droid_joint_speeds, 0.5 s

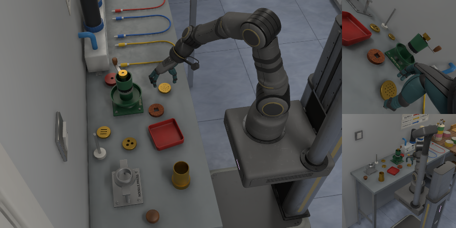R joints 18 12 -34 124 63 40 -101, 375 -232 41, 0 0 -100, 100 6 0, 61, tips 13 2 105, 18 76 106, 3 76 105. Torso joints 465. Base. Camera 495 753 1118, -9 -61 -79, -99 16 -1

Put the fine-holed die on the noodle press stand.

[0.06, 0.11, 0.05, 0.03, 0.20, -0.02, -0.21, 0.24, 0.000, 0.000, 0.000, 0.000, 0.000, 0.000, 0.000, 0.000, 0.000, 0.000, 0.000, 0.000, 0.000]
